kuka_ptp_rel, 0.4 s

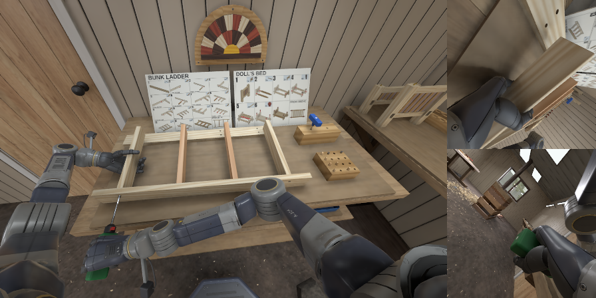R joints -19 56 -96 74 8 -4 40, 237 354 822, 5 61 -79, -21 78 59, 0, tips 18 35 124, 21 48 114, 5 38 111, -10 42 112, -25 56 106. L joints 40 67 -44 15 101 -105 54, 579 304 905, -5 -98 20, -24 21 95, 21, tips 26 -29 121, 20 -72 122, 4 -58 120, -12 -70 122, -27 -93 108. Torso joints 530. Base. Head -4 45. Camera 116 -2 1394, 70 -5 -71, -7 -100 0

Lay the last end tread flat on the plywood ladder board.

R: PTP_REL {A1 0.17, A2 0.44, A3 -0.43, A4 -0.09, A5 0.36, A6 0.46, A7 0.19}
L: PTP_REL {A1 0.36, A2 -0.48, A3 0.11, A4 0.87, A5 0.04, A6 -0.03, A7 0.17}
L: GRIP(6.5)
L: SET_ring({ring_x 0.0, ring_y 1.3, ring_z -1.0})
L: SET_little({little_x 0.9, little_y 3.4, little_z 0.6})
